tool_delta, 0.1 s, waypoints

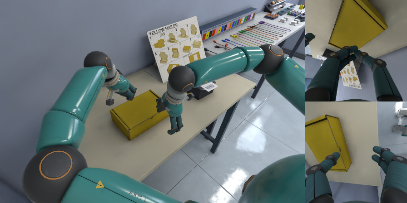R 52 509 442, -12 97 22, 49 25 -84, 80, tips 0 -49 145, 12 48 146, -12 47 146. L -98 463 531, 23 87 44, -94 8 33, 0, tips 0 4 144, 12 -4 146, -12 -6 146. Base. Camera 1444, 0 68 73, 100 0 0

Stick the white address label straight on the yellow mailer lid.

R536498501500500500481t500511500i500488500m500488500 L493508503500501500501t500505501i500495501m500495501 B500500500
